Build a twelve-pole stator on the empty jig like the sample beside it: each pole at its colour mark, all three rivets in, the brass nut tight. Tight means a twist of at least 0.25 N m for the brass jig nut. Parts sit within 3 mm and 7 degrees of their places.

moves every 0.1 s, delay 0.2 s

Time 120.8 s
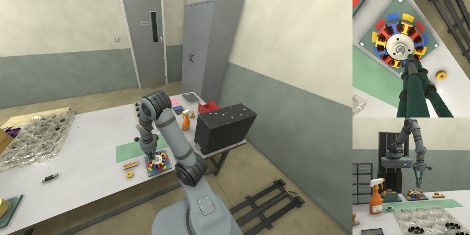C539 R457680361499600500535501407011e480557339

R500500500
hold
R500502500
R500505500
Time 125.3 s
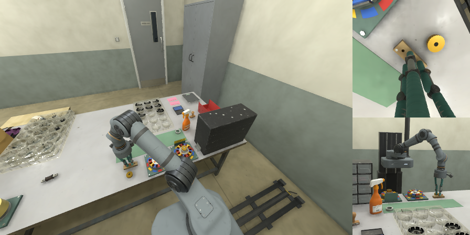C539 R415693360500600500535500406024e449578337

hold
R500500500500500500476
hold
hold
hold
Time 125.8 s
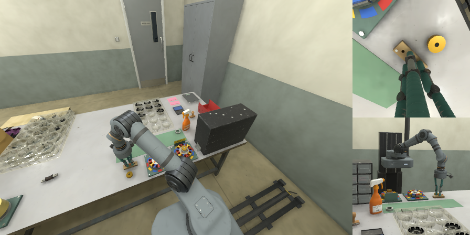C539 R415694360500600500535500406023e449578337

hold
hold
R500498500
R500493500
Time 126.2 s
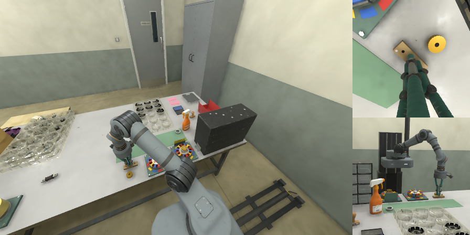C539 R415694360500600500535500406011e449578337

R500486500
R501477501
R505471502
R521474506
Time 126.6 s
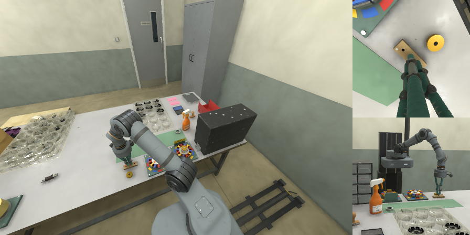C539 R415691360500600500535500406011e450576336

R538481510
R548490513
R550497513
R551501513
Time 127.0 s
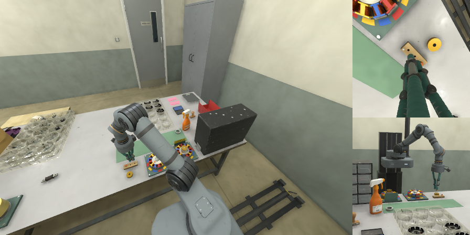C539 R426680363499600501535501406011e462565337

R550501513
R549500513
R545500512
R534500509
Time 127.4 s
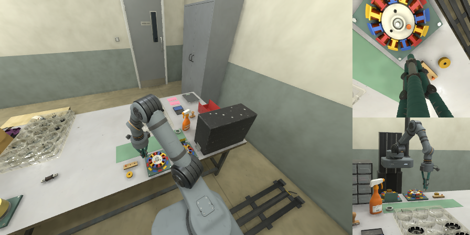C539 R447680368499600500535501406011e476560342

R523500506
R511500503
hold
hold
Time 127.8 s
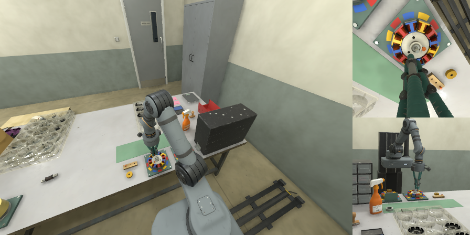C539 R460680371499600500535500406011e482559344

hold
hold
R500503501
R500507501
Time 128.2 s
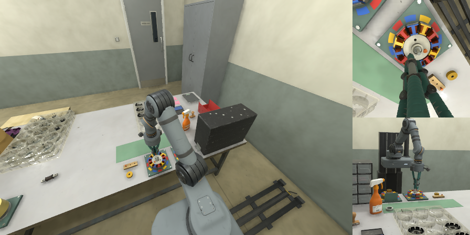C539 R461680372500600500535500406011e483559344

R500511501
R500512500
R500509499
R500506500
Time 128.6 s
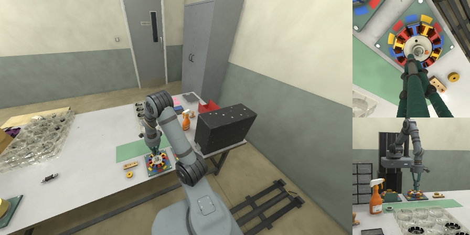C539 R461683372500600500535500406011e481560346

R500505500
R500505500
R500503500
hold
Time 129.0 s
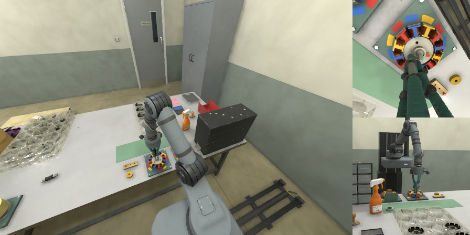C539 R461686372500600500535500406011e480562347

R500500500
hold
R500500500500500500510
R500500500500500500509
hold
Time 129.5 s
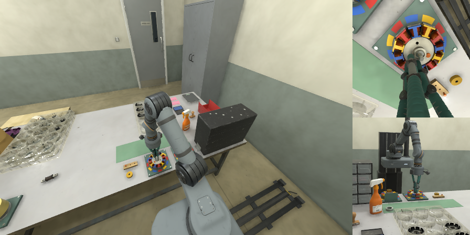C539 R461687372500600500535500406012e480563348

hold
R500499500
R500491500
R498483499
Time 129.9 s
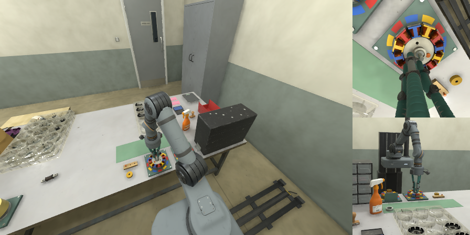C539 R461687372500600500535500406020e480563348

R486478496
R472479492500500500504e493494485
R458487488
R450496486
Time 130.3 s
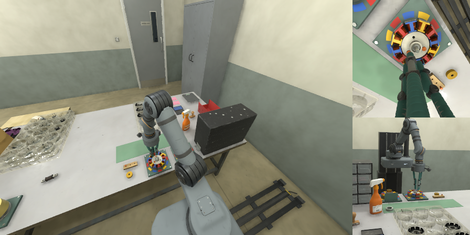C539 R457679371499600500535500406020e480560344

R446501485
R447502484
R448506484
R449511485
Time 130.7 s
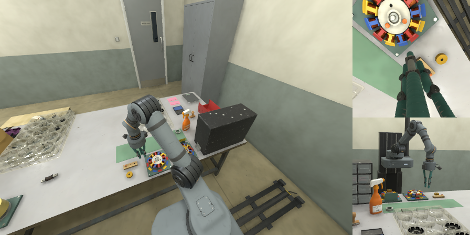C539 R436677365500600500535500406024e470562339

R453520487
R460526489
R471524492
R481517495
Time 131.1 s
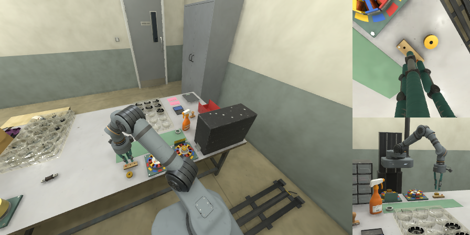C539 R415683359501600500535500406024e454571335

R491508498
R497503500
hold
hold
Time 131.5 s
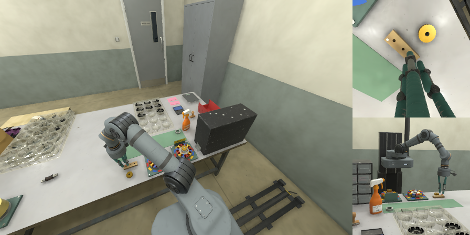C539 R408690357500600500535500406024e446579334

R500504500
R500508500
R500510500
R500509500
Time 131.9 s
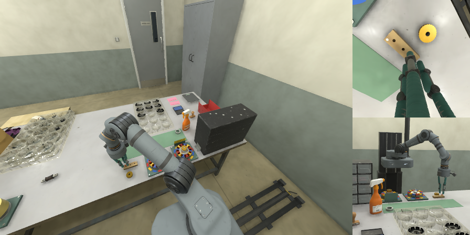C539 R408691357500600500535500406024e446579334

R500505500
hold
hold
R500500500500500500476
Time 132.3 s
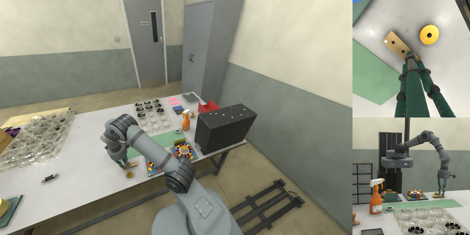C539 R408694357500600500535500406024e445581334

hold
hold
hold
hold
hold
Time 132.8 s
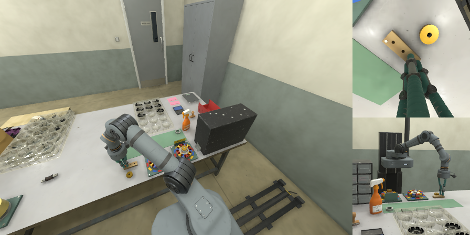C539 R408694357500600500535500406012e445581334

hold
hold
R500496500
R500490500
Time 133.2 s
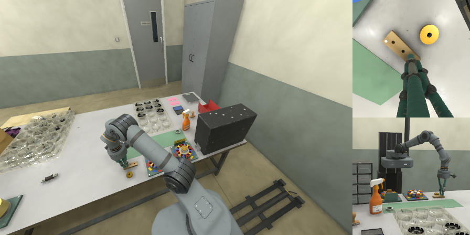C539 R408694357500600500535500406011e445581334

R500480500
R500470500
R507464501
R519463503
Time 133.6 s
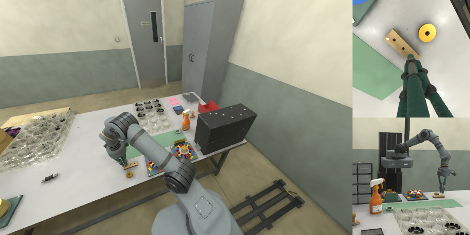C539 R408688357499600500535501406011e447578334

R533471505
R546485507
R553496507
R555500508
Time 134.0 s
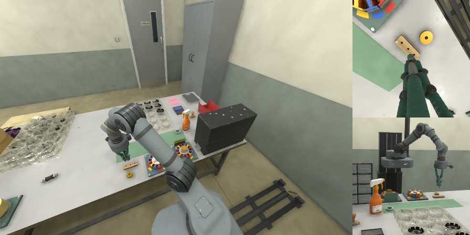C539 R418674359499600501535501406011e456567332

R555500507
R555500507
R554500508
R554500508
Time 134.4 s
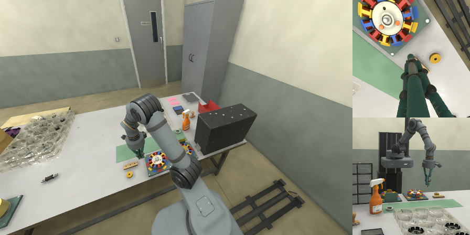C539 R444674362499600501535501406011e474557335

R551502507
R545505506
R531510504
R514516502
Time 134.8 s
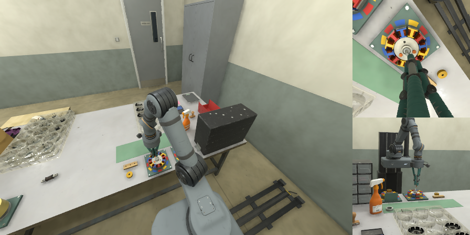C539 R463675364499600500535501406011e485554337

R503515501
hold
hold
hold
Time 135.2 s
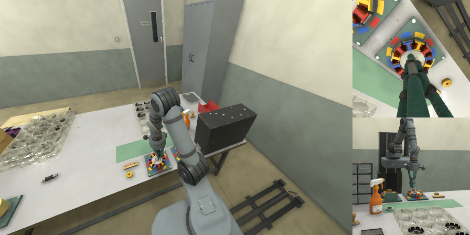C539 R470680365500600500535500406011e488555342

hold
R499504500
R499507499
R500510499
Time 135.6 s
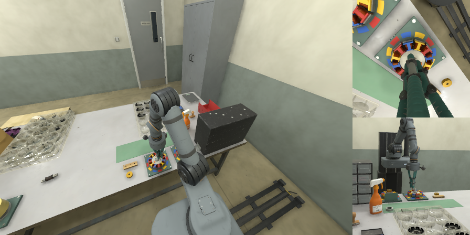C539 R469680365500600500535500406011e488555342

R500511500
R500509500
R500507500
R500505500
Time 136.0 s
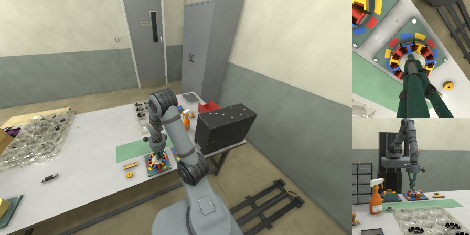C539 R469684365500600500535500406011e485558344

R500505500
hold
hold
hold
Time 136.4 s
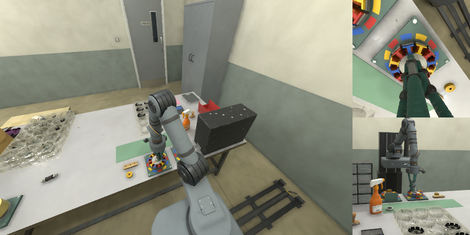C539 R469687365500600500535500406011e484559345

R501500500500500500510
R501500500500500500509
R500500500
hold
R499499500
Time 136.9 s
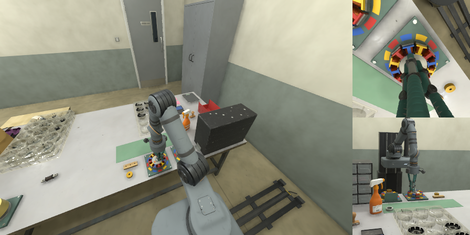C539 R470687365500600500535500406016e484559346

R500492500
R501484502500499500500
R505478511500493499500
R510478523500487499540
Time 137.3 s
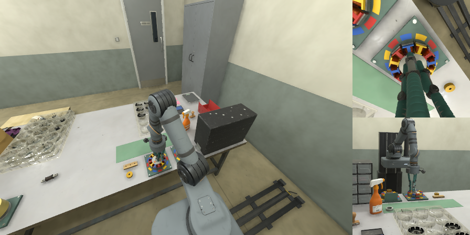C539 R469685365500600500535500406020e485559345

R515486536501480498540
R519496545501474497540
R520501548501472497540
R520501548501472497500
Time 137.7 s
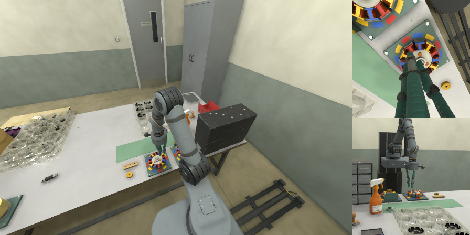C539 R473677374501600501551501414025e491556345

R520500547501472497500
R520500548501472497500
R520501548500472496500
R520501549500472496500
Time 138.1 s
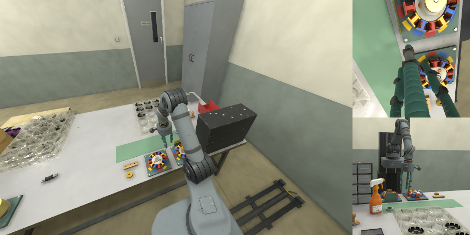C539 R482677394505600503582498442059e497562355

R519501548500472497500
R520502548500473497500
R519508546500476497500
R518516545500479497500
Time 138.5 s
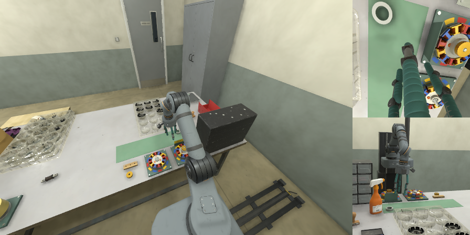C539 R492677414509600505598492480065e501572365

R516523540501484498500
R513526534501489499500
R509521526501493500500
R505515518501495500500
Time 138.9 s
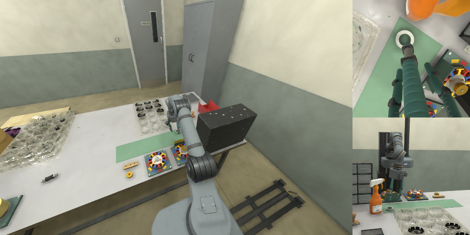C539 R500683432511599506599488510065e505588375

R502507510
hold
hold
hold
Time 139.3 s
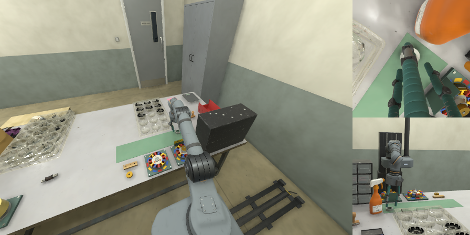C539 R503690440511599507598488518065e506601379

hold
hold
hold
R499500501
hold
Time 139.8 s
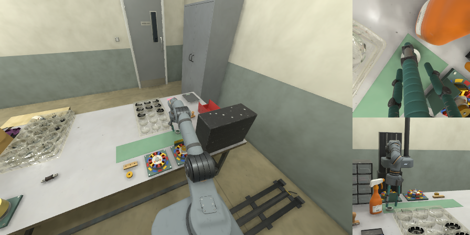C539 R503690440511599507598488518065e506601380

hold
hold
R501506500
R501512500
R501514501
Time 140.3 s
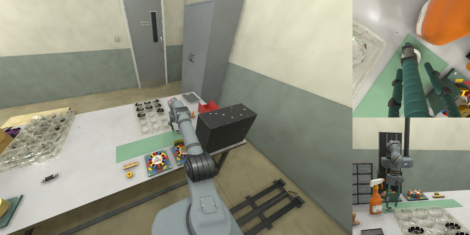C539 R503690441511599507598488518065e506602380

R501512501
R500507500
R500502500
R500500500
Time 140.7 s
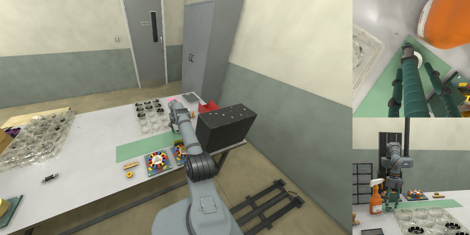C539 R503695441511599507598488518065e506605380

R500500500500500500460
R500500500500500500460
R500500500500500500460
R500500500500500500460
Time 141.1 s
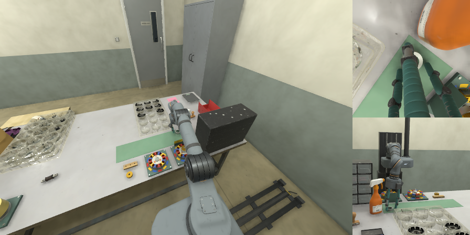C539 R503696441511599507598488518065e506606380

R500500500500500500460
R500500500500500500490
R500500500500500500490
R500500500500500500490
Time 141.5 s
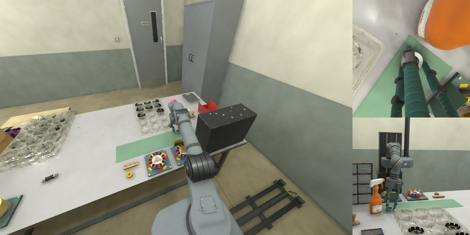C539 R503696441511599507598488518049e506606380

R500499500
R499492499
R498482498
R496468496
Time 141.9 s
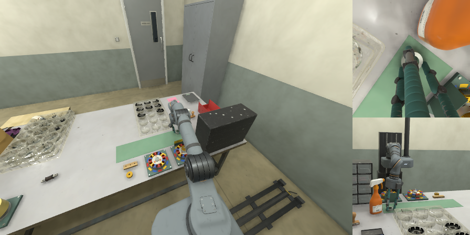C539 R503696441511599507598488518049e506605380

R493459491
R487462478
R481472464
R477484456e492457475
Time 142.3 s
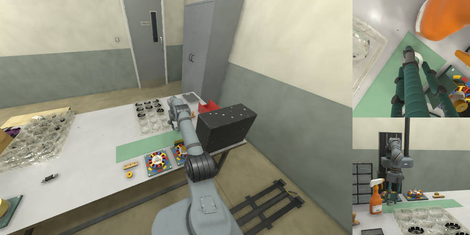C539 R501684439511599508598488518049e505595378

R476493452
R477499451
R477500451
R476500450
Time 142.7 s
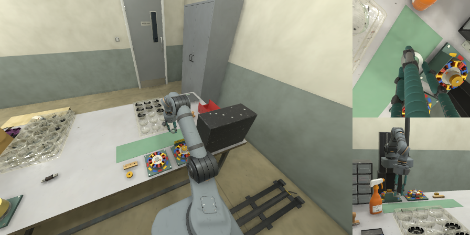C539 R492676422511599509598488518049e502576367

R476500451
R476501451
R477501451
R477501452
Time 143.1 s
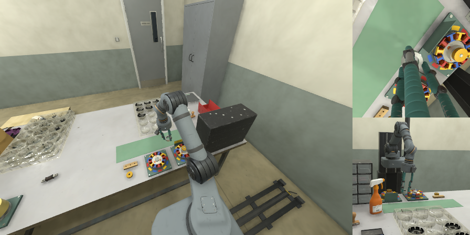C539 R481676402511599508598488518049e496566356

R477500452
R478500454
R479500457
R483500467
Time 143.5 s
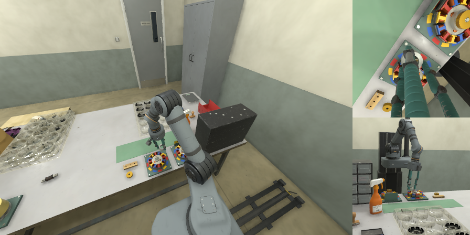C539 R471676381511599508598488518049e489560346

R489500478
R495501489
hold
hold
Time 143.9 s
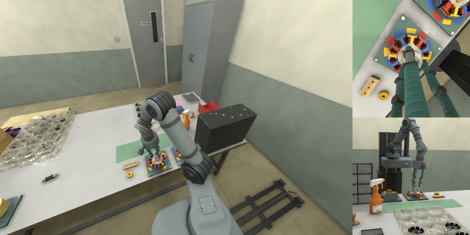C539 R463676366511599508598488518049e483557337

hold
R500503500
R499507500
R499512501
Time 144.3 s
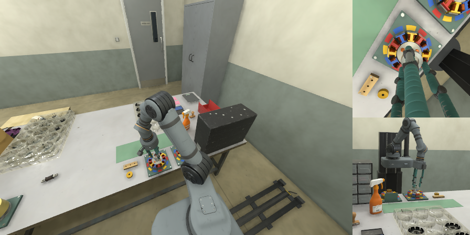C539 R463677366511599507598488518049e483557338

R500516501
R501514500
R500511499
R500508500
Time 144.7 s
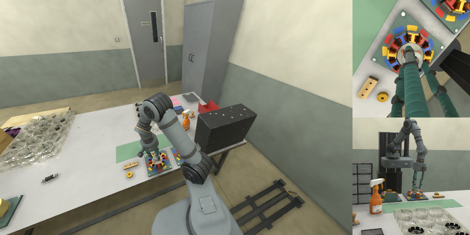C539 R463682366511599507598488518049e480560340

R500508500
hold
R500501500
hold
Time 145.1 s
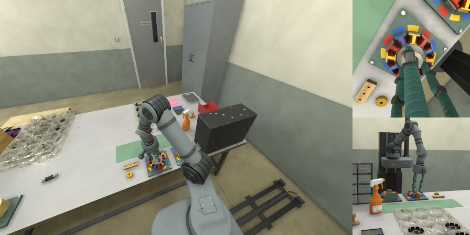C539 R463686366511599507598488518049e478563341

hold
hold
R500500500500500500510
R500500500500500500508
hold
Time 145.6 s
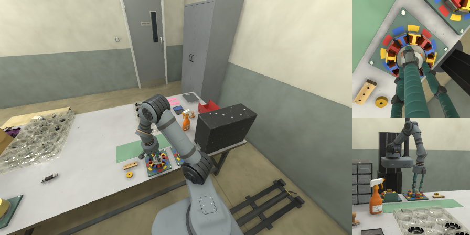C539 R463686366511599507598488518050e478563341

hold
R500499500
R500492500
R498484499500498500500
R487480493498488501500
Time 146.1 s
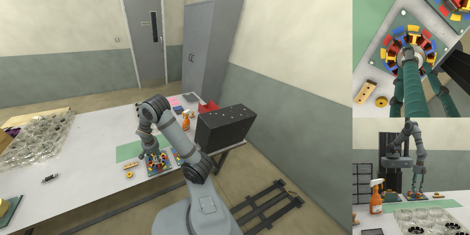C539 R463686366511599507598488518057e478563341

R474481486496477501497
R462488480495467501500
R456496477494461502500
R454502475494459503500
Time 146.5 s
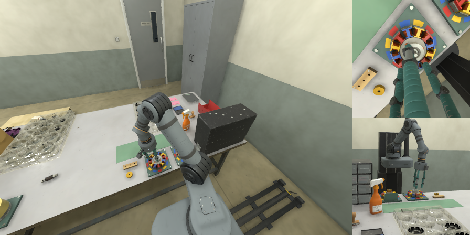C539 R455678362508600506591490541055e478559335

R454505475495460504500
R456512476497468503500
R459520478498476502500
R464527481499485502500
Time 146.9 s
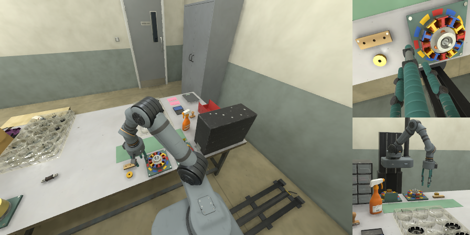C539 R438678353502600502559497581054e470561332

R469530484499491501500
R478524488500495501500
R486516493500497501500
R493508497
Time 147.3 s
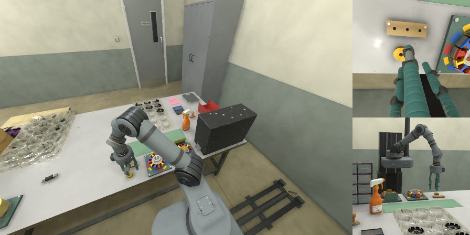C539 R422689345501600500536500593054e456571329

hold
hold
hold
hold
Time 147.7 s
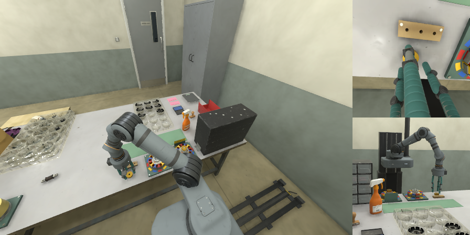C539 R418693343500600500533500594054e452574329

hold
R500506500
R499511500
R499513500
